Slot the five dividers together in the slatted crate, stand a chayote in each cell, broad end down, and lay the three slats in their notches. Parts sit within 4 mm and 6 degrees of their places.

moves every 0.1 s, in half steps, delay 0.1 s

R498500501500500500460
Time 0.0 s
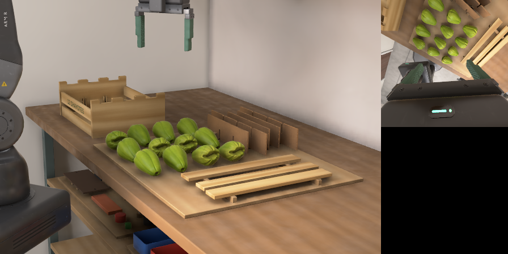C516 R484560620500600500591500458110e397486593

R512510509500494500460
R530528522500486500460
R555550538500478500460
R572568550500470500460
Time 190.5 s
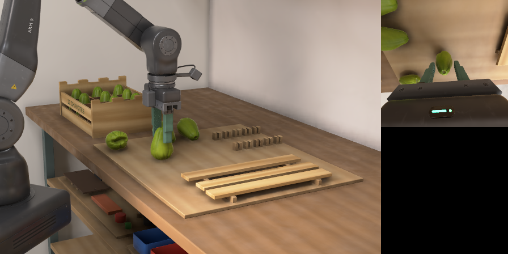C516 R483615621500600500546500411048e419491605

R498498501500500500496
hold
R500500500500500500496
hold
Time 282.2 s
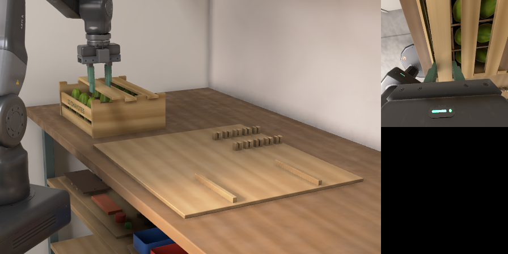C516 R436601690500600500590500544035e399492622

hold
hold
hold
hold
hold
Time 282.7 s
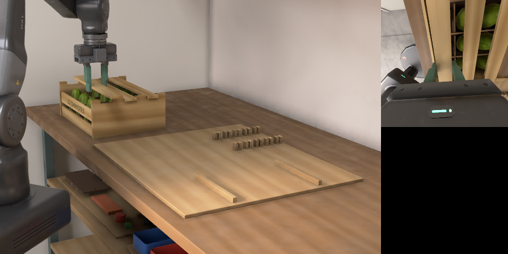C516 R435601693500600500588500547035e399492624

R500498497
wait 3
R488500520
R474502545
R465504563
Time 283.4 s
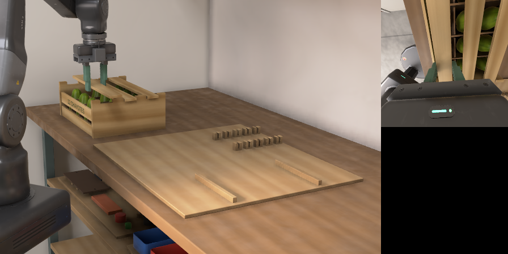C516 R433601696500600500588500547035e399492625

R465504565
R476512547
R487522523
R495522506
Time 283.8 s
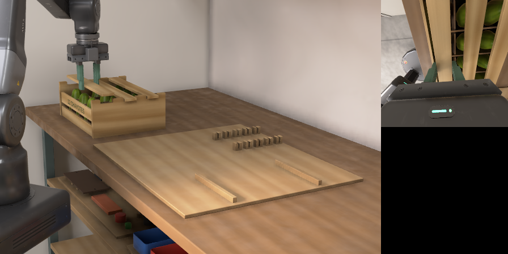C516 R427603708500600500588500547035e397496634

R497518500
R500514497
R500514497499500498500
hold
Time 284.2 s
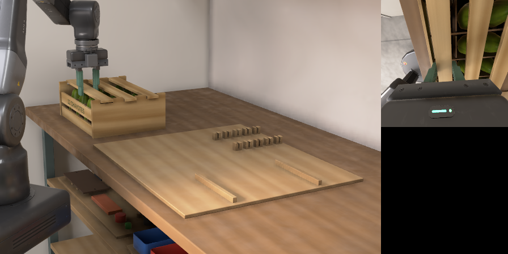C516 R427607708500600500588500547035e398497636

R499502498
R500500497
hold
R500500497502500499510
R500500497502500499509
hold
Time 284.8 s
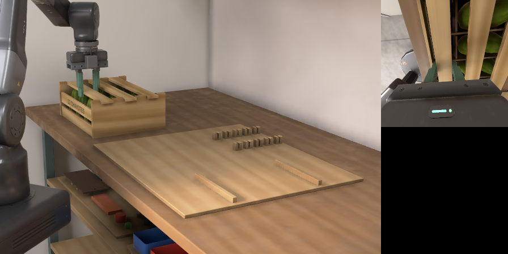C516 R426608708501600500588500547035e398497637

hold
R499494498
R499472498
R499444496
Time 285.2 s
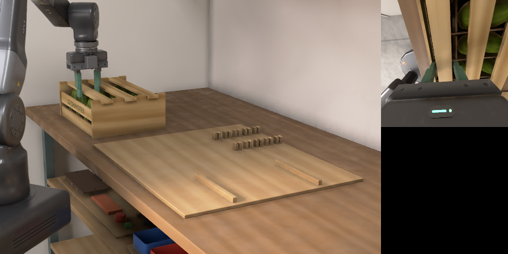C516 R426608708501600500588499547044e397497637

R501416484
R499400470500500500536
R498398448
R496406432
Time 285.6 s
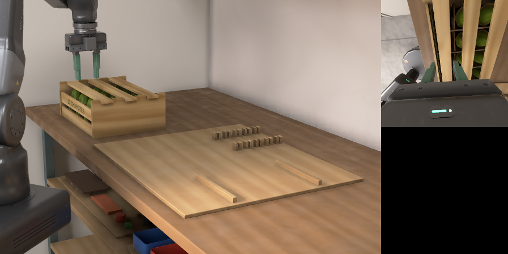C516 R426592705501600500588499547044e396493627

R496418430
R498430438498500501500
R498450456
R499470473
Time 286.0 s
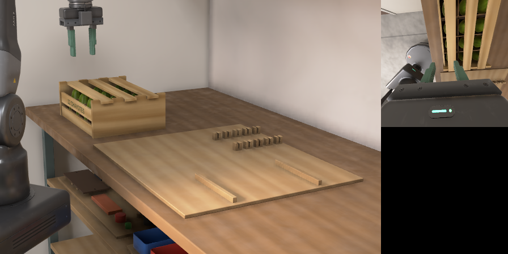C516 R426574691501600500588499547056e393488609

R499486488
R499496496
hold
hold
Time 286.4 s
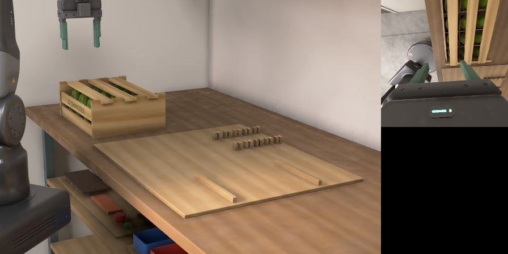C516 R426570688500600500588500547080e392487605

hold
hold
hold
hold
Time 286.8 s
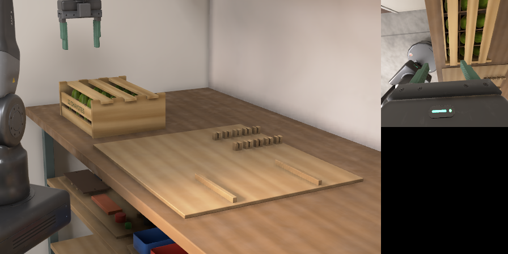C516 R426570688500600500588500547080e393487605

hold
hold
hold
hold
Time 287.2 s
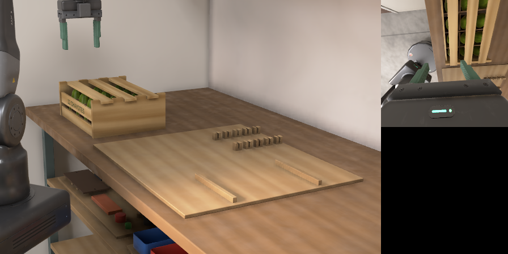C516 R426570688500600500588500547080e392487605

done
